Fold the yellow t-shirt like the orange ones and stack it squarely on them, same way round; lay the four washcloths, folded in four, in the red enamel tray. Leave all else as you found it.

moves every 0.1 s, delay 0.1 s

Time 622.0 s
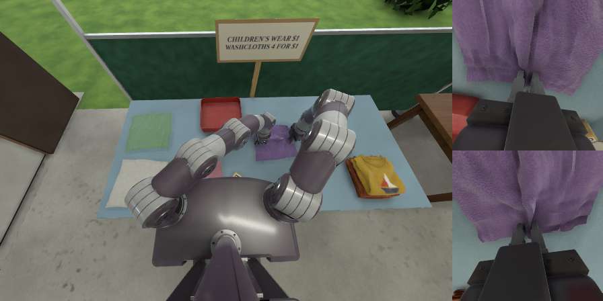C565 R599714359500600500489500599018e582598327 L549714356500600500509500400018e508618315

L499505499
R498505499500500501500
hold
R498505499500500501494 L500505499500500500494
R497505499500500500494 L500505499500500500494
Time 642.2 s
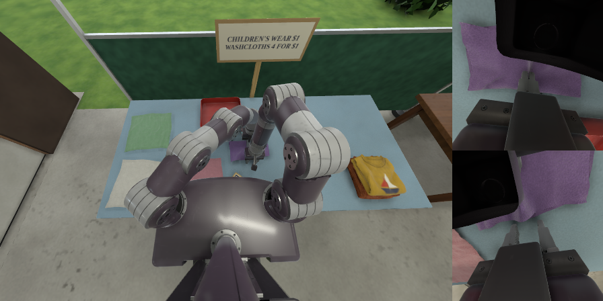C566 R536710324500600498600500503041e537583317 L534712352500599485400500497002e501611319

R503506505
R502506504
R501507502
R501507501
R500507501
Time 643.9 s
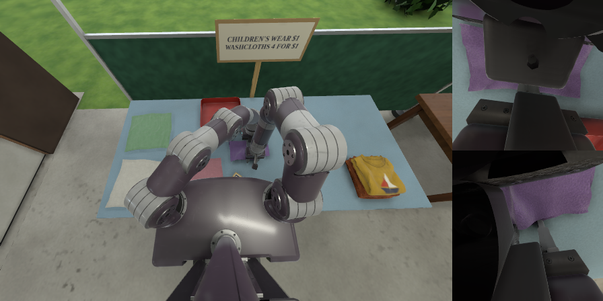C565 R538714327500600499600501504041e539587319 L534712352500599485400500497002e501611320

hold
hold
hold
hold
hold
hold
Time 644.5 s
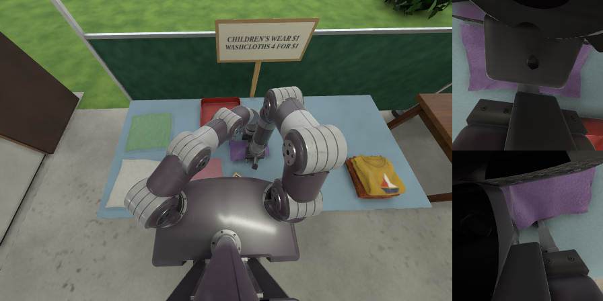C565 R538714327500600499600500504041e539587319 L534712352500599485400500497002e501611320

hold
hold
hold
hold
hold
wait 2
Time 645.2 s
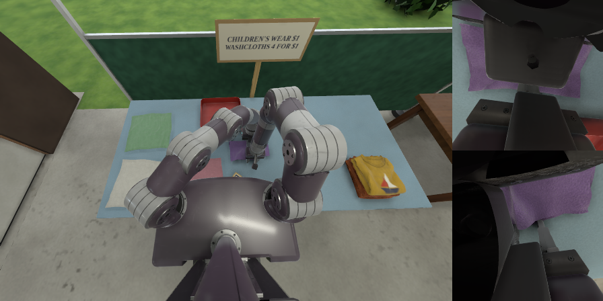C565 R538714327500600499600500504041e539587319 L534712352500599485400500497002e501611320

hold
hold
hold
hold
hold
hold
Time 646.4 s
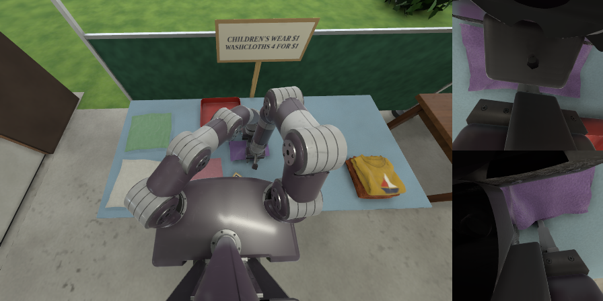C565 R538714327500600499600500504041e539587319 L534712352500599485400500497002e501611320

hold
hold
hold
hold
hold
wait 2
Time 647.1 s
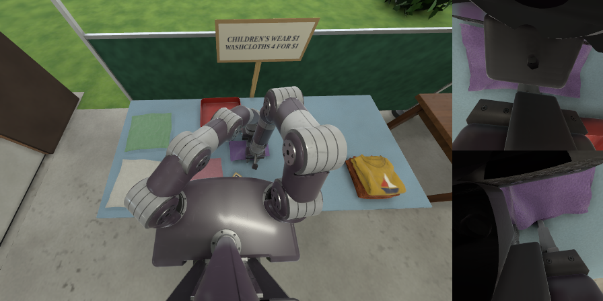C565 R538714327500600499600500504041e539587319 L534712352500599485400500497002e501611320

hold
hold
hold
hold
hold
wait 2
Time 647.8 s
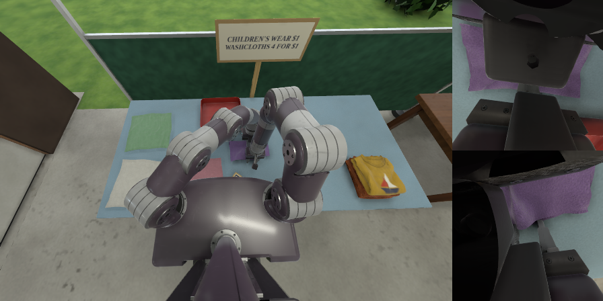C565 R538714327500600499600501504041e539587319 L534712352500599485400500497002e501611320

hold
hold
hold
hold
hold
hold
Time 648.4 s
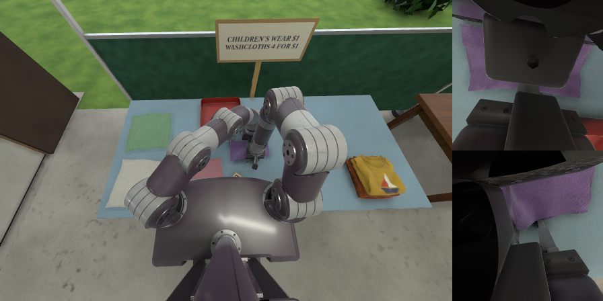C565 R538714327500600499600500504041e539587319 L534712352500599485400500497002e501611320

hold
hold
hold
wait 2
R500506499500500499493
hold
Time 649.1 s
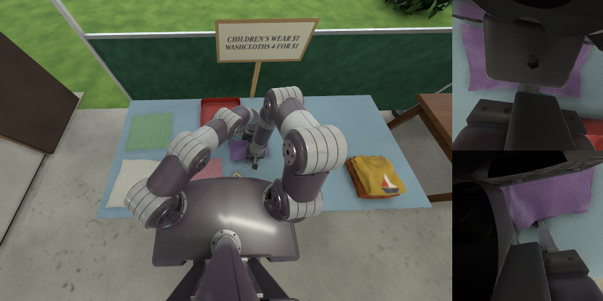C565 R538714327500600499600501504041e539587319 L534712352500599485400500497002e501611320

hold
hold
R501507499499501499495
hold
R501506498499500499494
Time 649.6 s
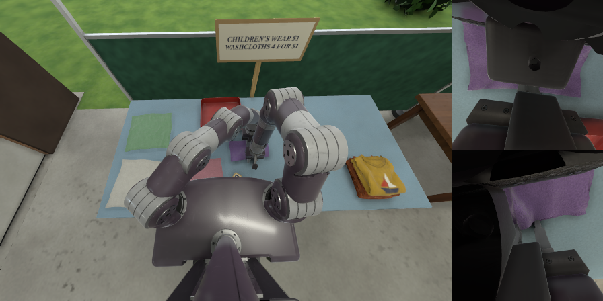C565 R538714327499600499600501504030e539587319 L534712352500599485400500497002e501611320

hold
R501506497499500499493
hold
R501506497499501499495
hold
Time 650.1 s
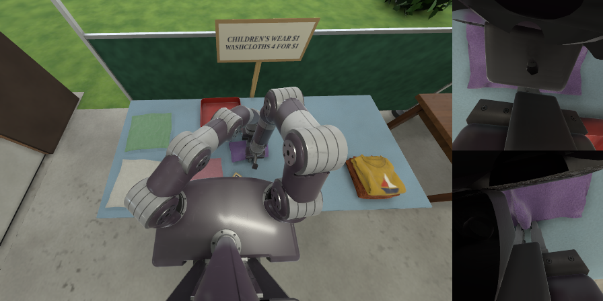C566 R538714327499600499600501504018e539587319 L534712352500599485400500497002e501611319

R501507498499500499494
R501507498499500499494
R501506498500500499495
R501506497500500499495
hold
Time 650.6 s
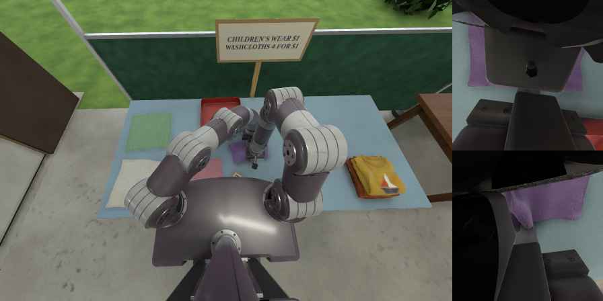C566 R538714327499600499600501504003e539587319 L534712352500599485400500497002e501611319

R501506497
hold
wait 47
R500503497 L500499500
R500500497 L500497501
R499497497500500499500 L501496501
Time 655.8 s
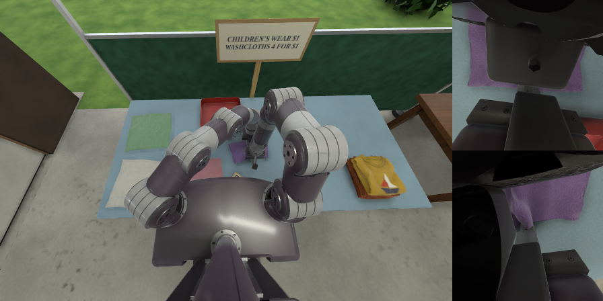C566 R538713327500600499600501504003e539587318 L534711352500599485400500497002e501610319

R498494497 L500496500501500500500
R498492498 L500496500
R498492499501500500500 L500497500501500500500
L500498500
hold
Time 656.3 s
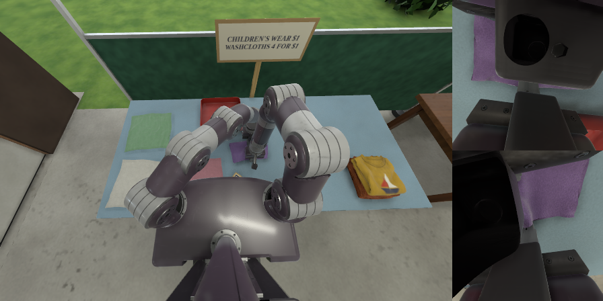C566 R537710326500600500600500504003e538584318 L534710352500599486400500497002e501608319

hold
hold
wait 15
Re500500497
R499495500e500495497 L499495500e500501500
R499482502 L499482502
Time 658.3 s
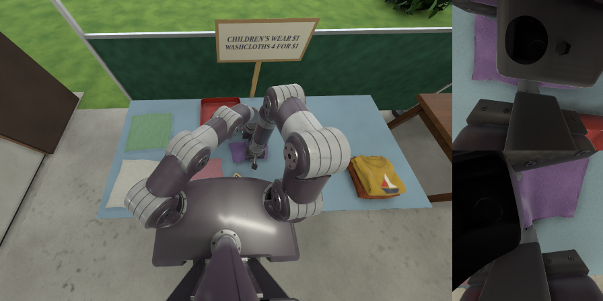C566 R537710326500600500600500504003e538584317 L534709352500599486400500497002e501608319

R498471503 L499471504
R498468504 L498468505500499500500
R499468507500499500500 L497468506500498500500
R499469509500496500500 L496468508500496500500
R499472509500495499500 L495471508500495501500
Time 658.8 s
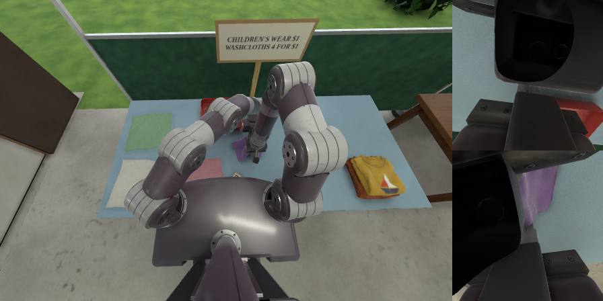C566 R536695329500600501600500505003e538570319 L533694355501599487400500495002e499599318

R499479507499495499500 L496478507500496501500
R500484506499496499500 L496484506499496500500
R501487506500497499500e502489496 L496487506499497500500e499484507
R502488507501497499500 L496488505500497500500
R501492504e503495488 L497494501
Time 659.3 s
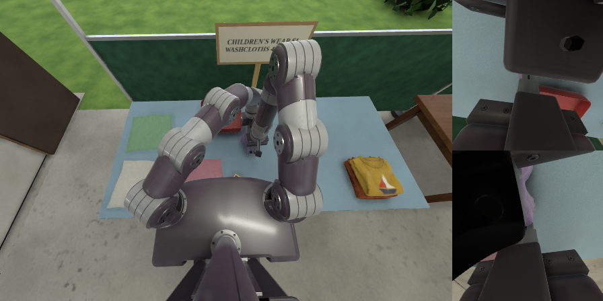C566 R536688333501600501599499512003e537561324 L531687359501599486401500488002e497591321

Re502499488 L499496501501499500500
Re502503486 L499501499
Re502501486
Re502501486
Re502501486
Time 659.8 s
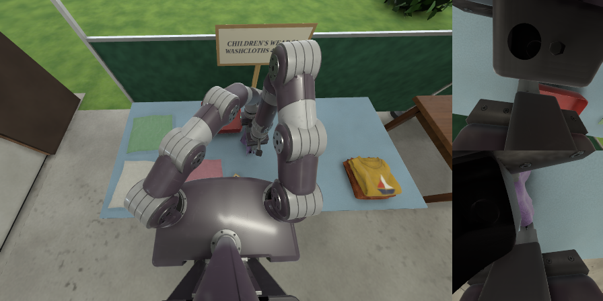C566 R537688334501600501599499514003e537562324 L531687360501599487401499486002e497591321

hold
hold
hold
hold
hold
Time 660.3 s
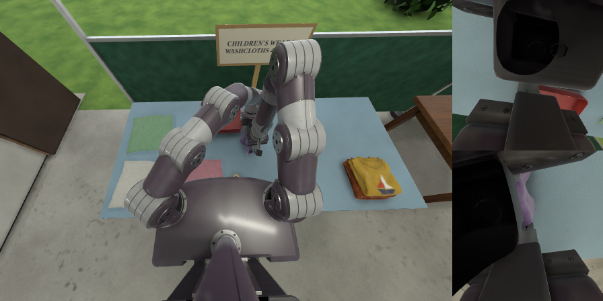C566 R537688334501600501599499514003e537561324 L531687360501599487401499486002e497591321

hold
hold
hold
hold
hold
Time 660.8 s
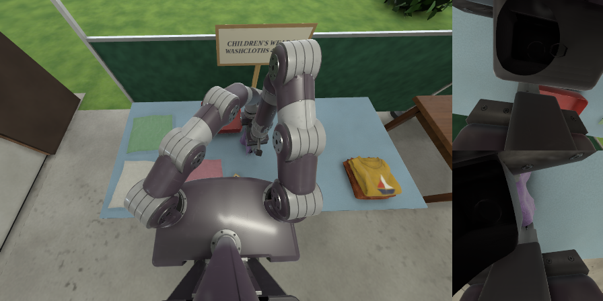C566 R537688334501600501599499514003e537561324 L531687360501599487401499486002e497591321

hold
hold
hold
hold
hold
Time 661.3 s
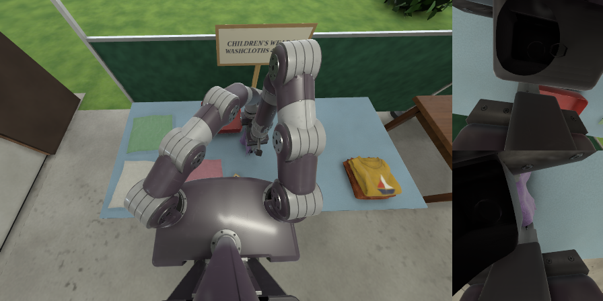C566 R537688334501600501599499514003e537561324 L531687360501599487401499486002e497591321

hold
R496499501499497502500 L495499500500497499500
R493497501498493504500 L490497501500493498500
R493496501498491504500 L486497501500492498500
R493496503498490504500 L484496501501490499500
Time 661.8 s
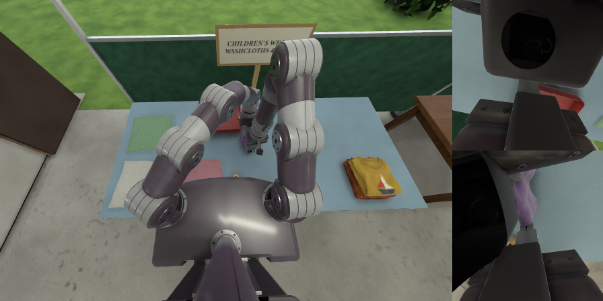C566 R535687335497600500598503520003e538561324 L528686360504599487402501480002e496589321

R493495506498489504500 L483495502501489499500
R493494508499488503500 L482493503500487498500
R493493508500487500500 L482493503500487499500
R493492509500486499500 L483492503501486499500
R494491510500486499500 L484492503501486499500
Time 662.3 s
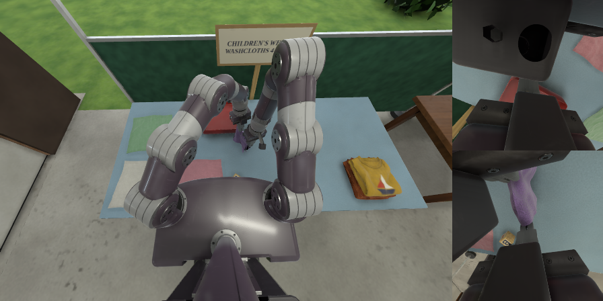C566 R531684339493600497591507541003e538560323 L519684362509599489409504459002e489582322

R495491512501486499500 L484491504501486500500
R494492512501486499500 L484491504500487500500
R494492513501486499500 L484492505500487499500
R494492513501487499500 L485492505501487499500
R494492514501487499500 L486493506501486500500
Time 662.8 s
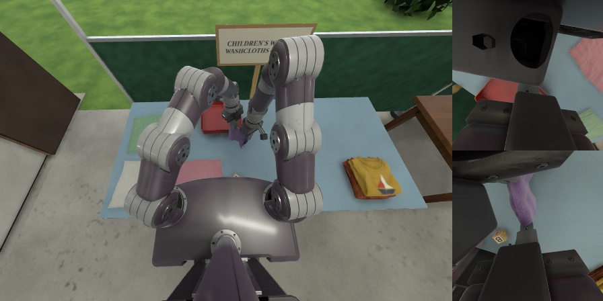C566 R528680346496600497578506563003e536558321 L511679365513599493422506438002e483576322

R494493515501487499500 L487493507501486499500
R494494516503488498500 L487494507502488498500
R493494516506488497500 L487494508504489498500
R493494517508489496500 L487494509505489498500
R493494519508489496500 L487495510506489498500
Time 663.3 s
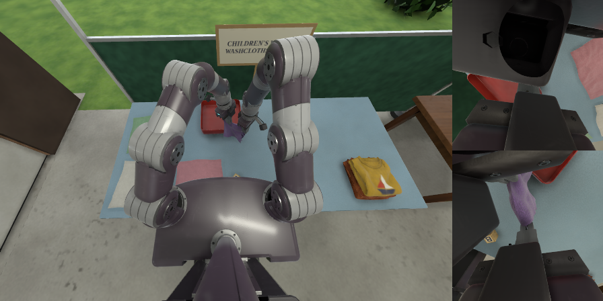C566 R525676354500600502561499579003e534558321 L504676369517599501439511422002e477572321

R492494521508489496500 L488495511506489498500
R492494522508489496500 L489495512505489497500
R493494523508489496500 L489495513505489497500
R493495523508489496500 L488496514505489497500
R493495525508490496500 L489496516506489497500
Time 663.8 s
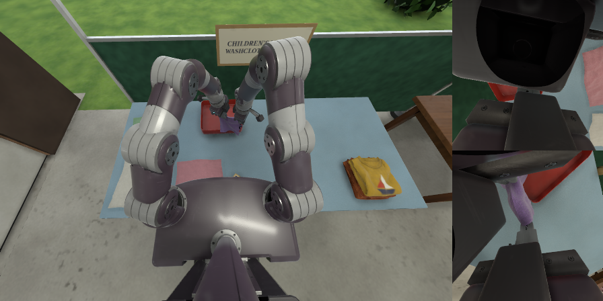C566 R521673366505599516543483588003e530558320 L497673376520597514457522413002e472568321

R492496526507490496500 L490496517506489498500
R492497526507489496500 L491497517506489498500
R493498526508489496500 L491498517506489497500
R493498527509490497500 L490499518506490497500
R492498527508491498500 L490500519506491498500
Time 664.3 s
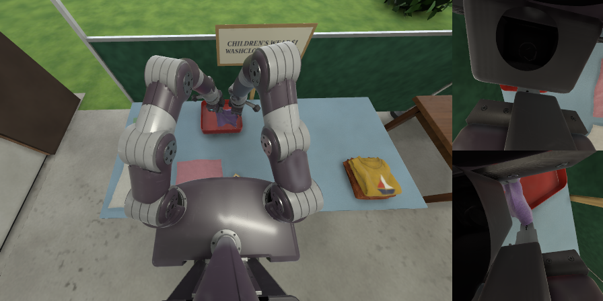C566 R517672381508595530524469592003e527562322 L492672385521594528476533409002e469568321

R492499529508493498500 L491501521507493499500
R493501531509494498500 L492502524509494499500
R492502532510494499500 L491503526509494499500
R492503533509494500500 L491503528509494499500
R492504535509495499500 L492505529509494499500
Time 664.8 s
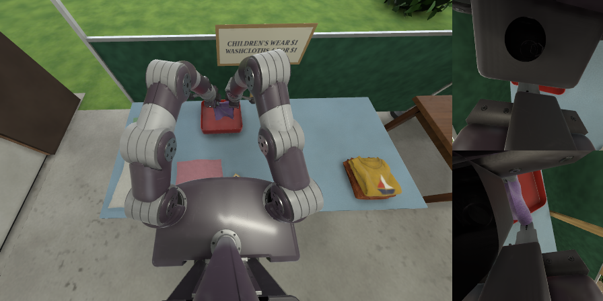C566 R513673397506589545511455588003e525569326 L487673398519588543488545412002e467573324

R492504536509495499500 L493506531509494499500
R492505537509494499500 L493506533509494499500
R493505536509494499500 L493506532509495499500
R495503524 L496504521506497500500
R498500510503499500500 L499501508503499500500
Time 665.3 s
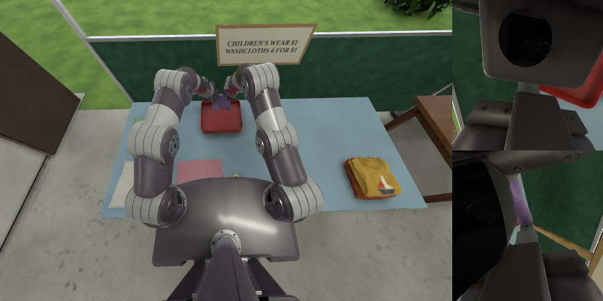C566 R509676415502582558501442582003e524581332 L483676415515581557498558418002e466583330

hold
hold
hold
hold
hold
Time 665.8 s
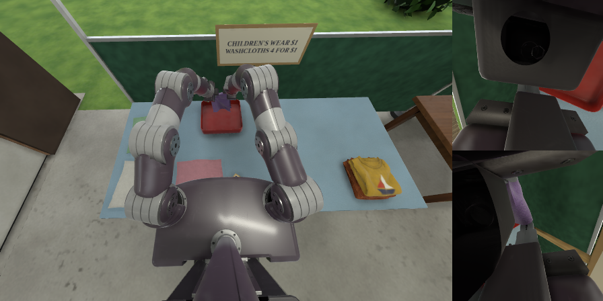C566 R509676417502581559501441581003e524583333 L483676416515580558498559419002e466585330

hold
hold
hold
L500500499
hold
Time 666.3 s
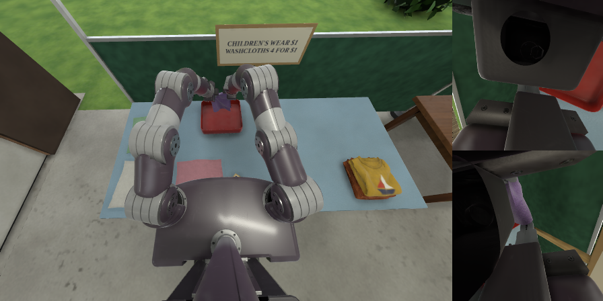C566 R509676417502581559501441581003e524583333 L483676416515580558498559419002e466585330

hold
hold
hold
hold
hold
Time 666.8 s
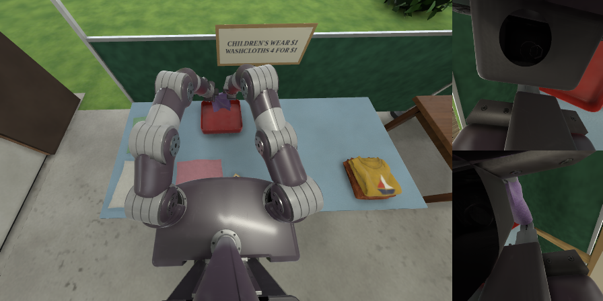C566 R509676417502581559501441581003e524583333 L483676416515580558498559419002e466585330

hold
hold
hold
hold
hold
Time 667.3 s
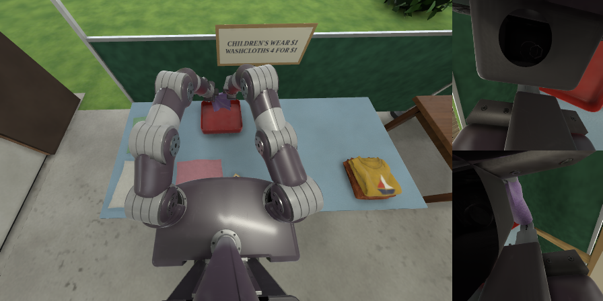C566 R509676417502581559501441581003e524583333 L483676416515580558498559419002e466585330

hold
hold
hold
hold
hold
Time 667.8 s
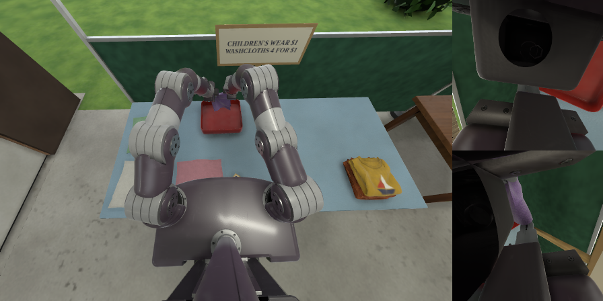C566 R509676417502581559501441581003e524583333 L483676416515580558498559419002e466585330

hold
hold
hold
hold
hold
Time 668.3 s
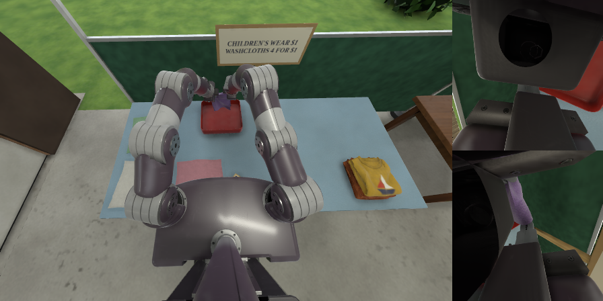C566 R509676417502581559501441581003e524583333 L483676416515580558498559419002e466585330

hold
R499511503501500500500 L499510503501500500500
R499520508503500500500 L499520508503500500500
R498522513503500500500 L498522513504500500500
R498516515503500500500 L498517515504499500500
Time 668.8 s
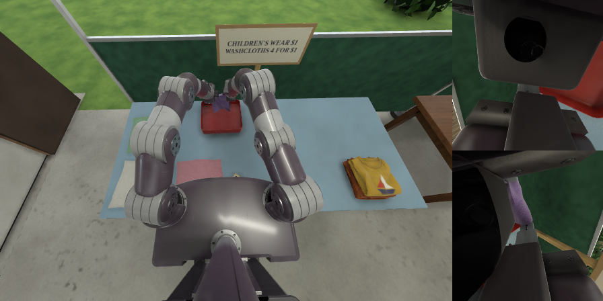C566 R508681419502580561501439580003e523587335 L482682418515579560498561421002e465590331

R498511516504500500500 L498511517504499500500
R498509515504500500500 L498509516503500500500
R499509506 L499509505
R500510494500500500500 L500509494500500500500
R500509486498499501500 L501508485499500500500
